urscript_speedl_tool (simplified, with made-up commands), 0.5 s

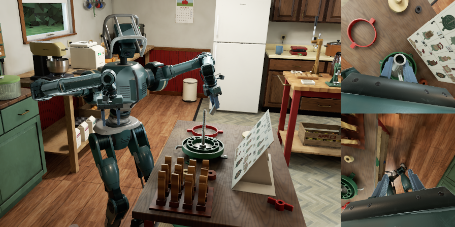R -258 519 1310, 2 100 -1, -97 1 -23, 53. L 257 530 1623, 27 96 11, 41 -1 -91, 27. Base. Camera 799, 1 34 94, 100 -2 0

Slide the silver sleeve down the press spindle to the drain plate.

right: speedl(in_tool([0.000, 0.000, 0.000, 0.00, 0.00, 0.00]), a=5)
right: rq_move(133)
left: speedl(in_tool([-0.101, 0.066, -0.177, -0.36, 0.90, 0.63]), a=5)
left: rq_move(255)
set_base([0.000, 0.000, 0.000])
